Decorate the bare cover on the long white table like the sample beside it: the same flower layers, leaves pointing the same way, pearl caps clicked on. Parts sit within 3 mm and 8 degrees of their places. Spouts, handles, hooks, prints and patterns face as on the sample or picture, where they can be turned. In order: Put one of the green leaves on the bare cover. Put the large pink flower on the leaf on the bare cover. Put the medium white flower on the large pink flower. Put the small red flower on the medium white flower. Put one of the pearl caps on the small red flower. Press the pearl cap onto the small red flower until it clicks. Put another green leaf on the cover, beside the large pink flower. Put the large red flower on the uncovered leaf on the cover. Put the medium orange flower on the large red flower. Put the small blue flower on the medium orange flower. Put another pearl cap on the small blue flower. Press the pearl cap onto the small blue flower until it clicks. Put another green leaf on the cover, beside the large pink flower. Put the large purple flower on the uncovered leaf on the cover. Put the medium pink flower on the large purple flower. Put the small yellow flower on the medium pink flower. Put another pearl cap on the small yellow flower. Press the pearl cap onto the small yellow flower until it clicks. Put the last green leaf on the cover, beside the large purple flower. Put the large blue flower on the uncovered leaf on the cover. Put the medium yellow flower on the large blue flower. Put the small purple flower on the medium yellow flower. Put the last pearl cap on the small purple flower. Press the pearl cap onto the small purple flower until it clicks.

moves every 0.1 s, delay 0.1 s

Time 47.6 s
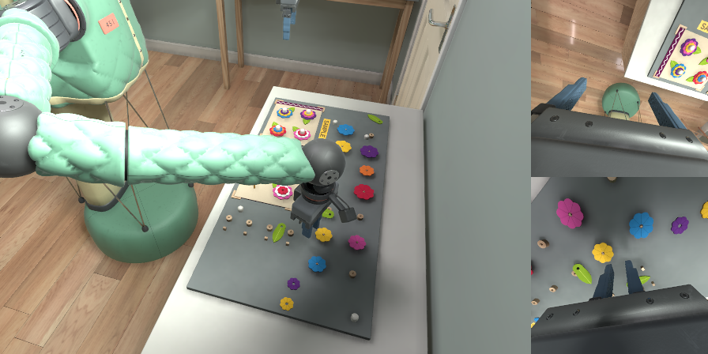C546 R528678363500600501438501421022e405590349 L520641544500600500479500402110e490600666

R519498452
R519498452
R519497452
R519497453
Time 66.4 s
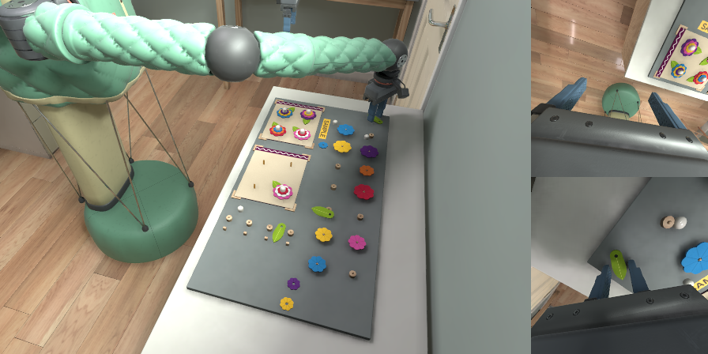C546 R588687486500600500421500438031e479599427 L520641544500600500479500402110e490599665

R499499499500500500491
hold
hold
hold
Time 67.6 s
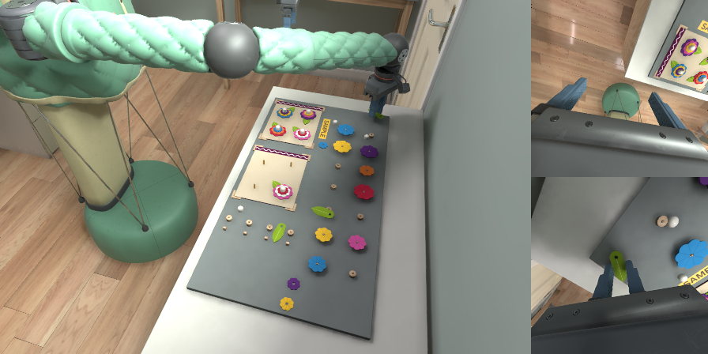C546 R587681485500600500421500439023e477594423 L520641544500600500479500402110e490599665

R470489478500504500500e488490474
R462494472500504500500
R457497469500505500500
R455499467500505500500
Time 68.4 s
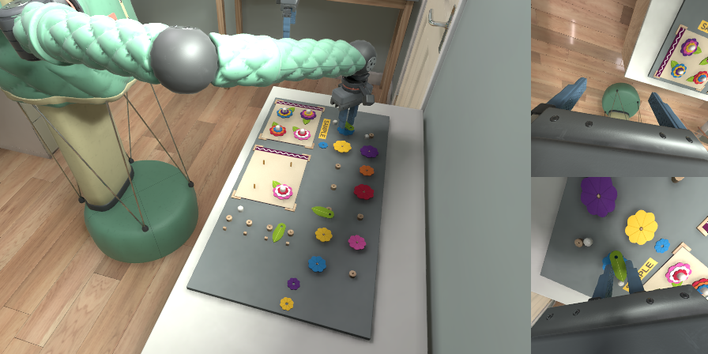C546 R556678462501600500413500450023e455583388 L520641544500600500479500402110e490599666

R455499468500505500500e471497468
R455498467501505501500e469499468
R456500468501505501500
R456499467500505501500
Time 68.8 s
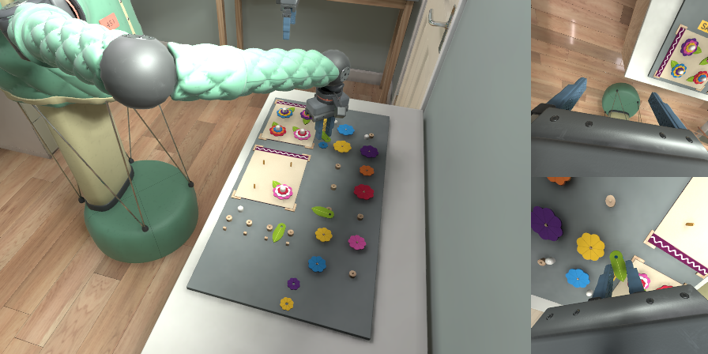C546 R540677451501600500410501456023e444581377 L520641544500600500479500402110e490600666

R455499468500505501500
R455499469500504501500
R456499468500505500500e462501474
R456498469500505500500
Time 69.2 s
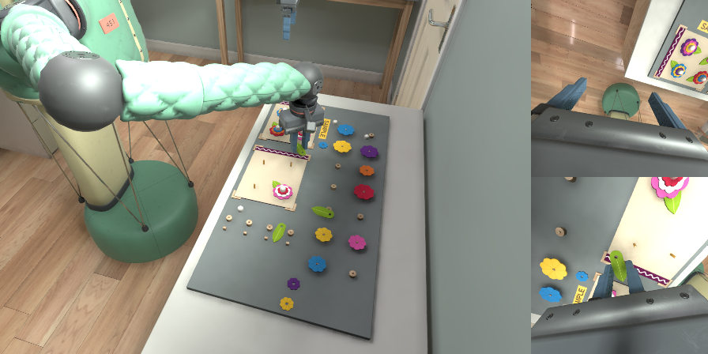C546 R519678435500600500407500463023e422581359 L520641544500600500479500402110e490600666

R456498469500505500500
R458499470500505501500
R462500473499505501500
R471501480499504501500
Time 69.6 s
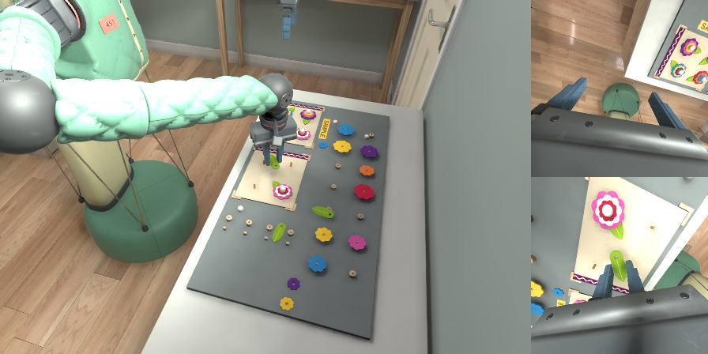C546 R501678422501600500404501471023e402583349 L520641544500600500479500402110e490600666

R481501487500504500500
R490501494500504500500
R496500499
R499499501
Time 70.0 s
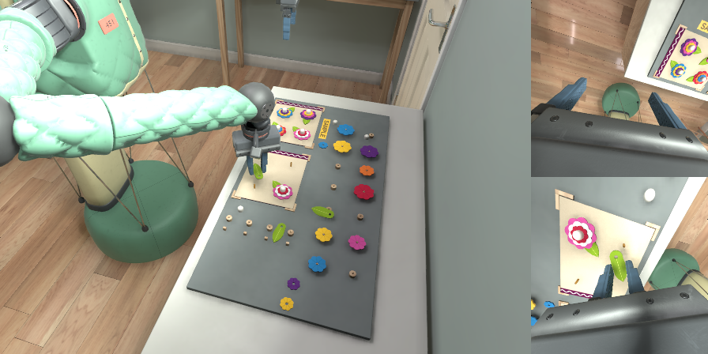C546 R494679417501600500403501476023e396585346 L520641544500600500479500402110e490600665

Re509497504
hold
R499498501
hold
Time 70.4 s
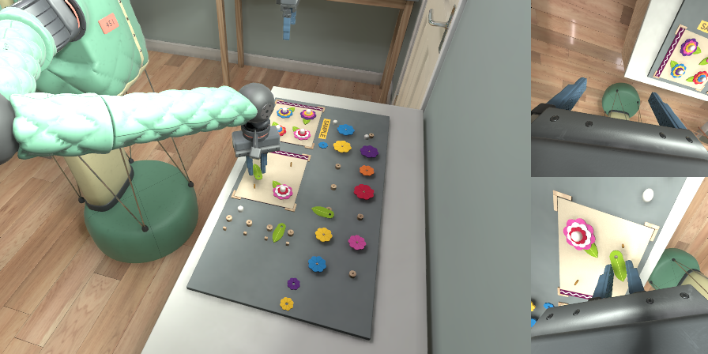C546 R494679417500600500403500476023e396584346 L520641543500600500479500402110e490600665

hold
R500498502
R500499503
hold
hold
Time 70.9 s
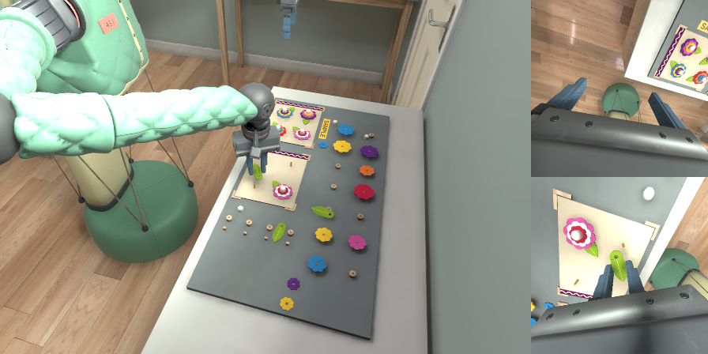C546 R494679417500600500403500476023e397584346 L520641544500600500479500402110e490600665

R499498501
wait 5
R496500498500501500500
R493501494
R492503493500501500500
R493505495
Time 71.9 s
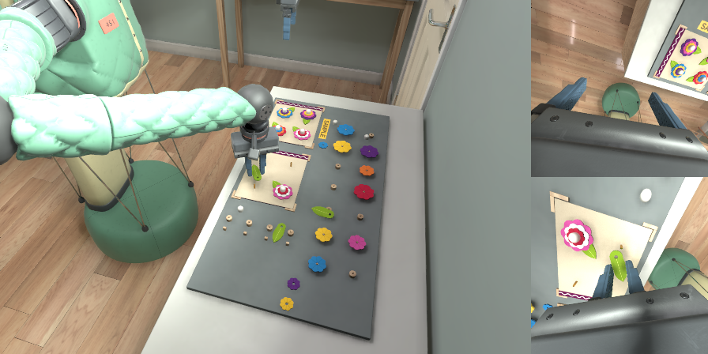C546 R493680415500600500403500477023e394585345 L520641544500600500479500402110e490600665

R495506498
R498505499
R500502501
R500501501
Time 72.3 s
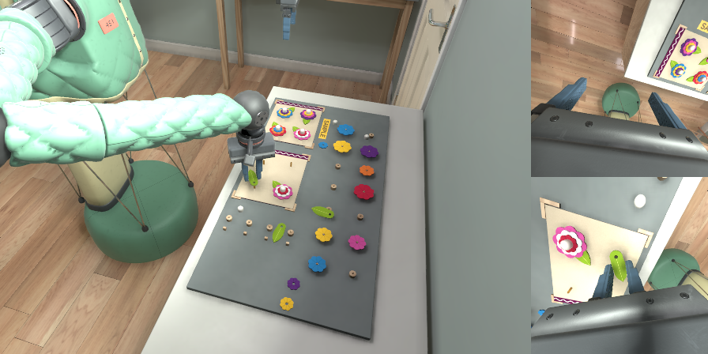C546 R492683414500600500403500477023e393587345 L520641544500600500479500402110e490600665

R499501501
R499501501
R499502501
R500503501e507508501
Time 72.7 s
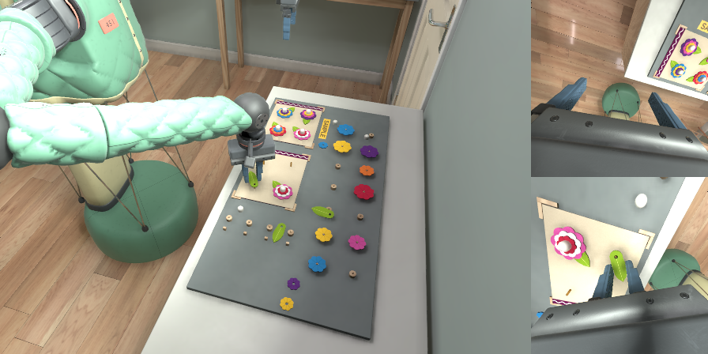C546 R492684414500600500403500477023e394587345 L520641543500600500479500402110e490600665

R499504501e507512501
R499504501500500500507e507512501
Re506507501
hold
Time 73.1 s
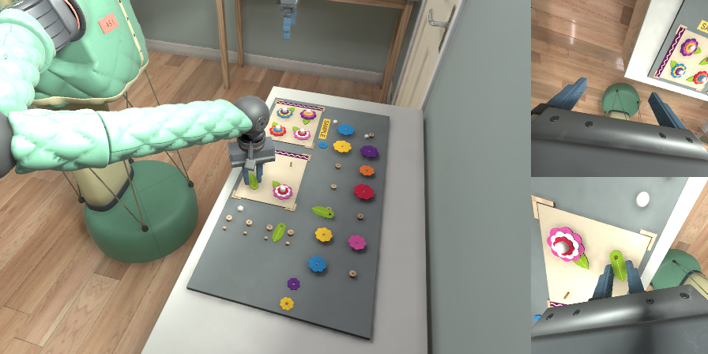C546 R492686414500600500403500477023e393591344 L520641543500600500479500402110e490599665

hold
R499498501
hold
hold
R499496501
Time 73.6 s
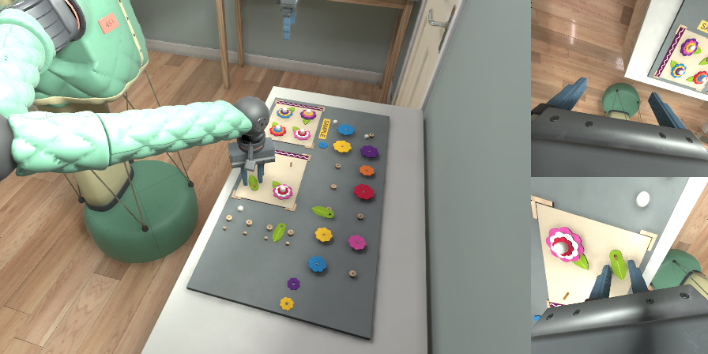C546 R492686414500600500403500477030e393591344 L520641544500600500479500402110e490600665

R499493501
R500489501
R500486501
R504485500
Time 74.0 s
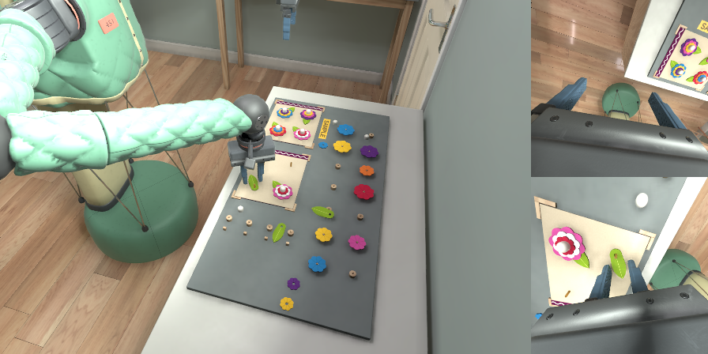C546 R492683414500600500403500477030e392590344 L520641543500600500479500402110e490600665

R510486500500498500528
R522488498500497500500
R534491496499496500500
R543495495499496500500e539494516
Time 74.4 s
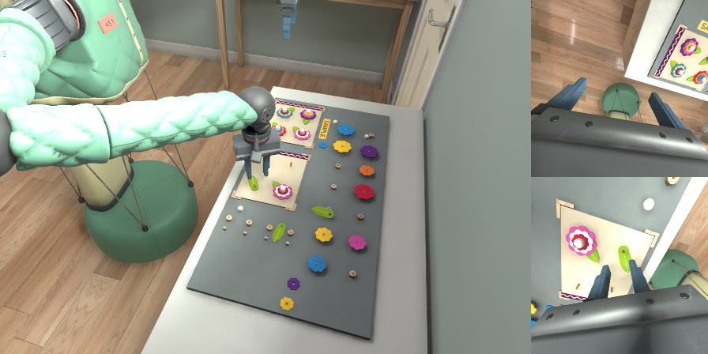C546 R498678413500600500403500475055e398588346 L520641544500600500479500402110e490600665

R548497495500495500500e543495519
R550497494500495500500e543498520
R550498494500496500500e543501521
R551498494500496499500
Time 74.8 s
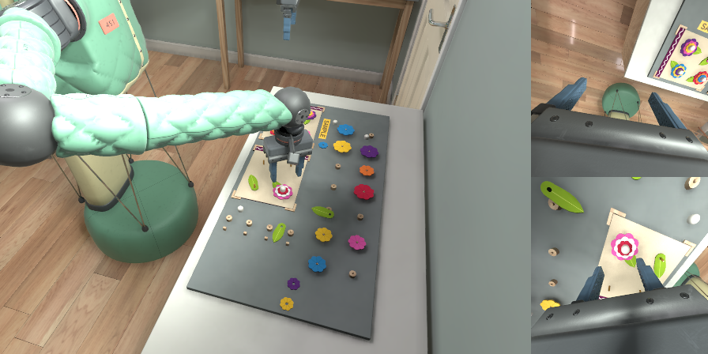C546 R519678411499600500405499468058e414586354 L520641544500600500479500402110e490600665

R550498494499496499500
R550498494499496499500
R550498494500495499500
R549498494500495499500e542509529
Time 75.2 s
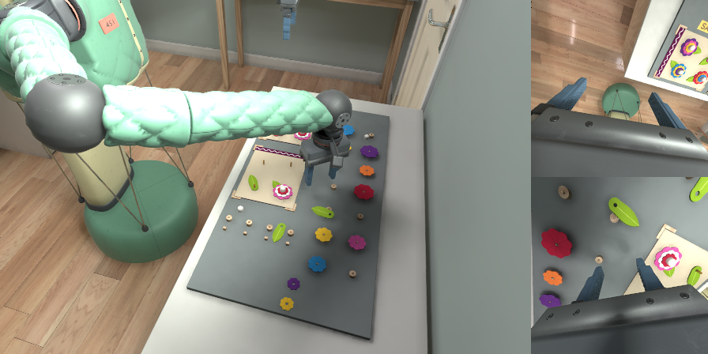C546 R541678408499600500407500462058e429589362 L520641544500600500479500402110e490600665

R548498493499496499500e544509532
R542500495499496499500e540510531
R533502496500496499500e532513526
R521503497500496499500
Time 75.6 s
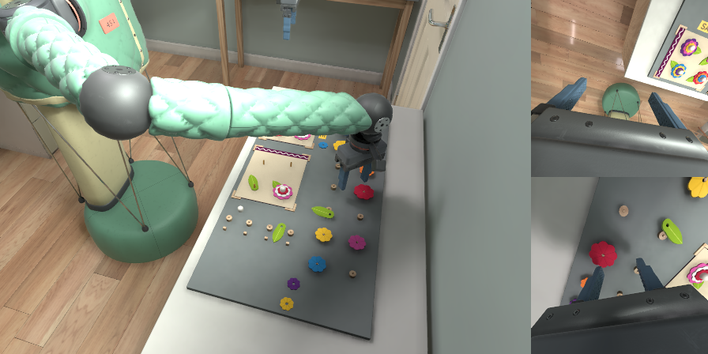C546 R560678405500600500410500456058e442591373 L520641544500600500479500402110e490599665

R511504498500496499500
R503503499499497499500
R500503500499498500500
R499501500500499500500
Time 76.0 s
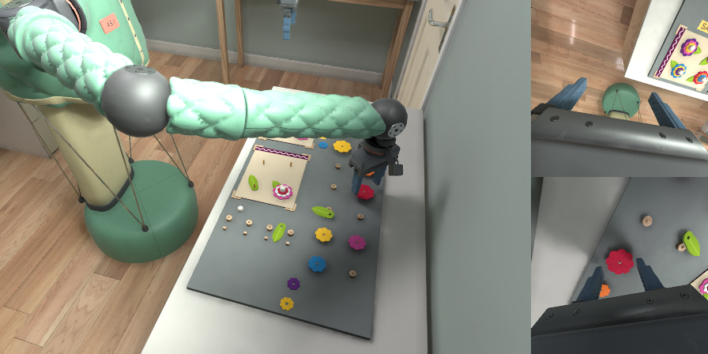C546 R565680405500600500412500452058e445592375 L520641544500600500479500402110e490599666

hold
hold
hold
hold
hold
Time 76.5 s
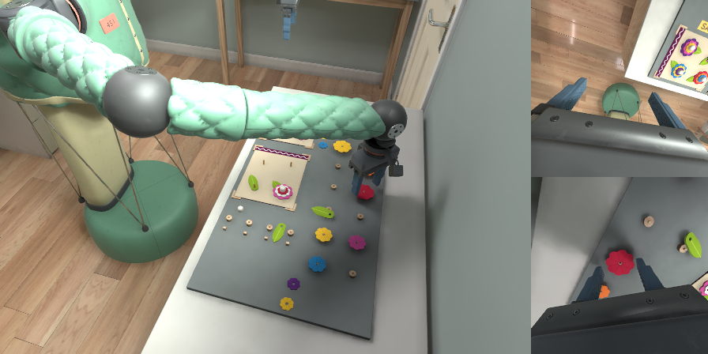C546 R565681405500600500413500451058e445593375 L520641544500600500479500402110e490599666

R498498500
hold
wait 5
R499501500
R499505500
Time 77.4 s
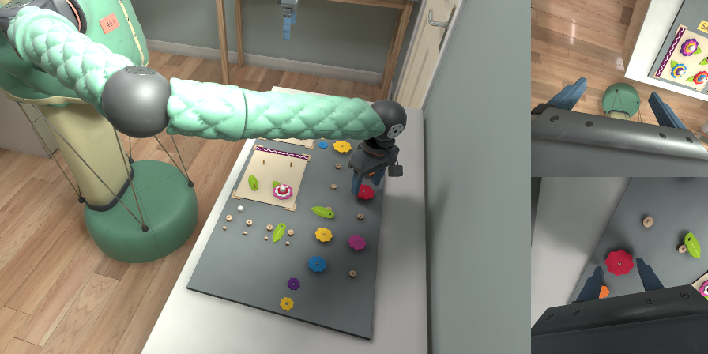C546 R565681404500600500413500451058e444593374 L520641544500600500479500402110e490599666

R499507500
R499506500
R499504500
R499502500
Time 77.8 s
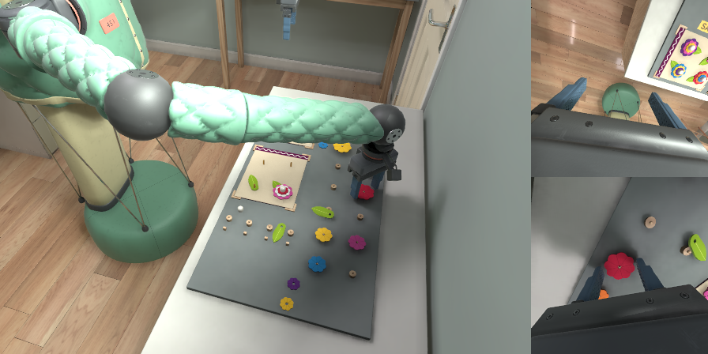C546 R565684404500600500413500451058e445594375 L520641544500600500479500402110e490599666

hold
R499498500500499500490
hold
hold
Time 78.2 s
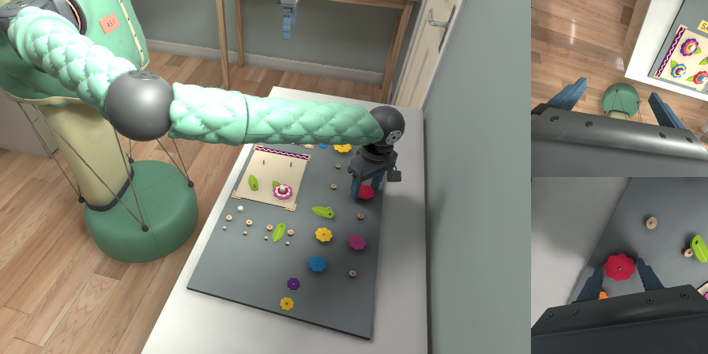C546 R565685404500600500413500451058e445595375 L520641544500600500479500402110e490599666

hold
hold
R498495500
R498490501
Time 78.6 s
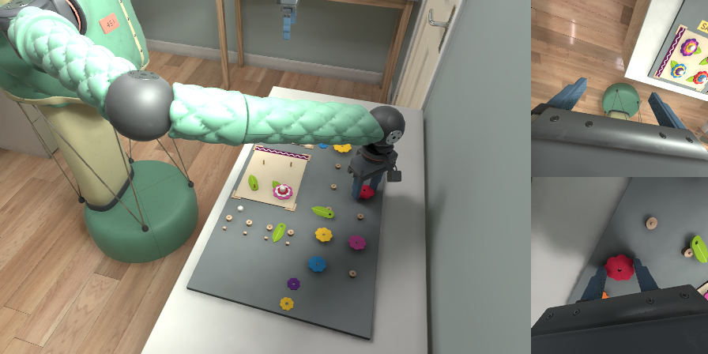C546 R565684404500600500413500451048e445594375 L520641544500600500479500402110e490599666

R497485501500501500500
R493484502500502500500
R482486503500504500500
R470489504500506500500
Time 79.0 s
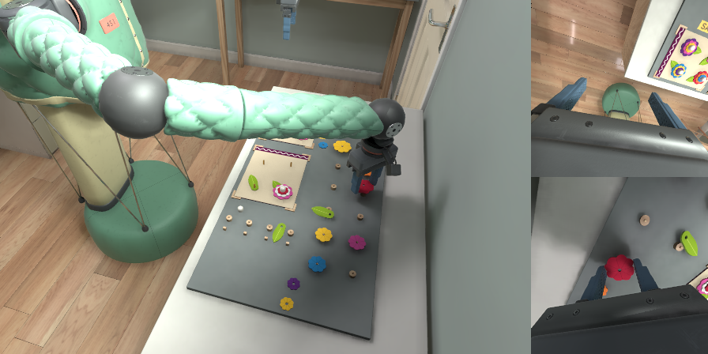C546 R563679405500600500412500452048e443592374 L520641544500600500479500402110e490599666

R458493506500507500500
R450496508500507500500e474495480
R445498509500508500500e471496479
R444498509500508500500e470496480
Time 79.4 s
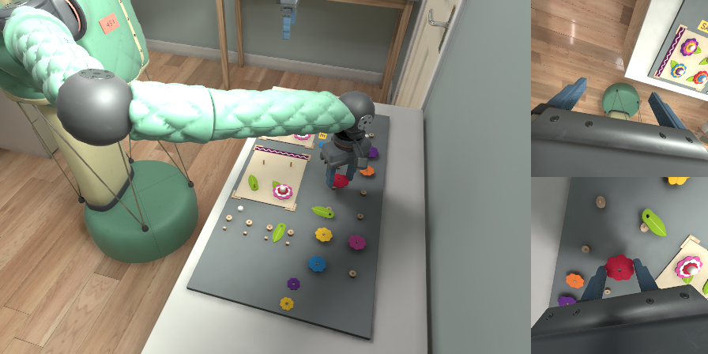C546 R542677408501600500407500463048e428587362 L520641544500600500479500402110e490599666

R444500510500507501500e470500481
R444499510500507501500e470502482
R443499510501507501500e469501483
R443499509501507500500e468501484
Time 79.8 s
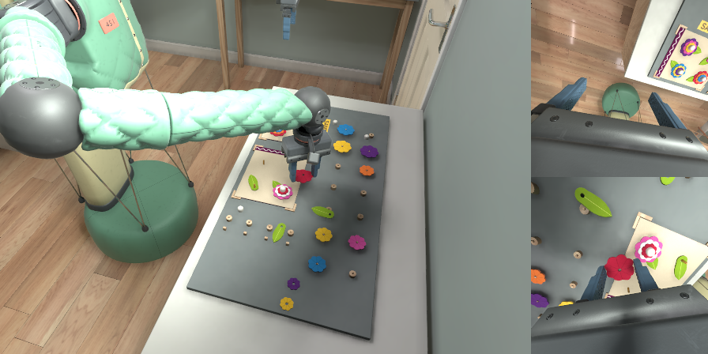C546 R518677412500600500404500473048e411586352 L520641544500600500479500402110e490600666

R448499509500507500500
R451500509500508501500
R463501507500507501500
R475501505500506501500
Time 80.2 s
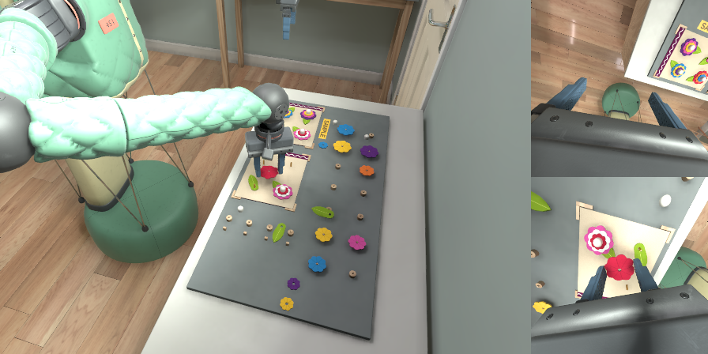C546 R499678415501600500401501483048e398588346 L520641544500600500479500402110e490600665

R487501503500505501500
R494500502500504501500
hold
hold
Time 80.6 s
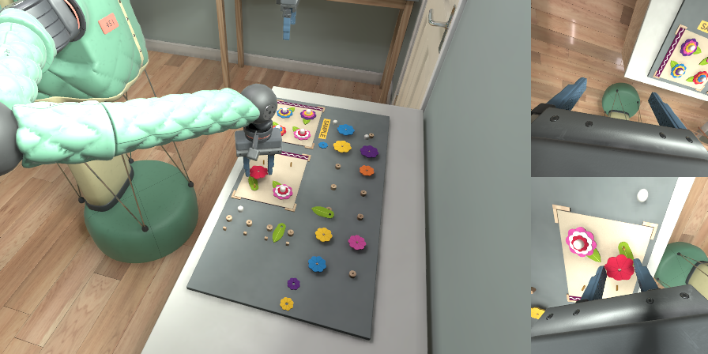C546 R496679415500600500401500489048e396588346 L520641544500600500479500402110e490600665

hold
hold
R500498501
R500498502
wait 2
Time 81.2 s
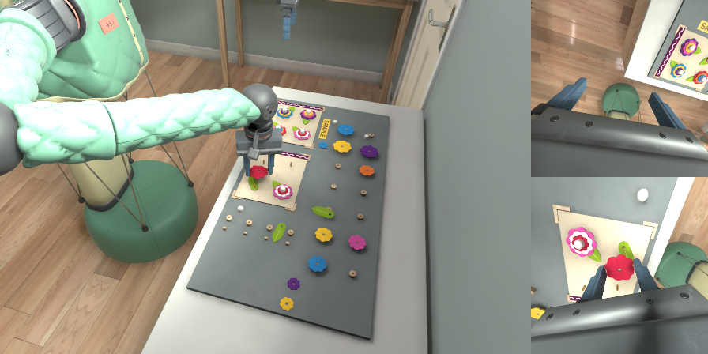C546 R496679416500600500401500489048e396588346 L520641543500600500479500402110e490600665

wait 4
R498499496
R496500491e498500499
R494502488500501499500e495501498
R493502488
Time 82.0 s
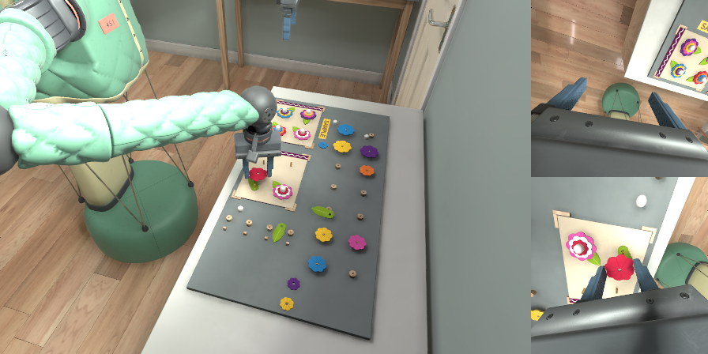C546 R495679413500600500401500489048e395588345 L520641544500600500479500402110e490600665

R493504489
R496504493
R498505496
R499506500
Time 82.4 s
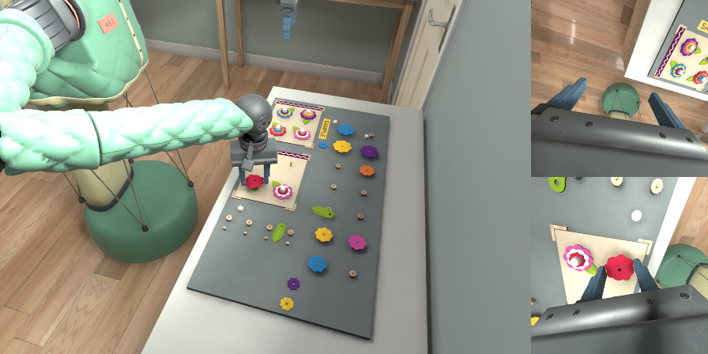C546 R493682409500600500401500489048e390590344 L520641543500600500479500402110e490600665

R499505501
R499502501
R499501501
R499501501
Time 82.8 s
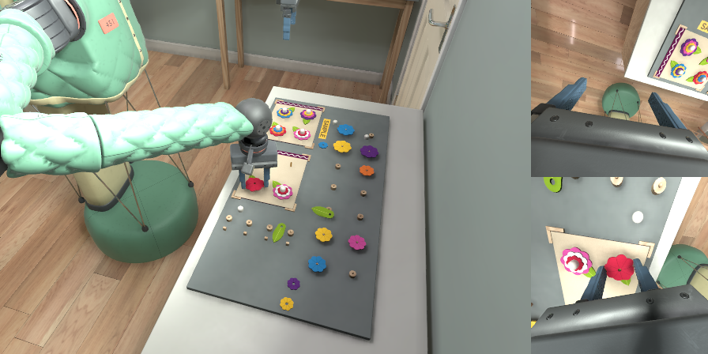C546 R493684409500600500401500489048e391591343 L520641543500600500479500402110e490600665

R499502501
R500502501500500500508
R500501501
R499499501
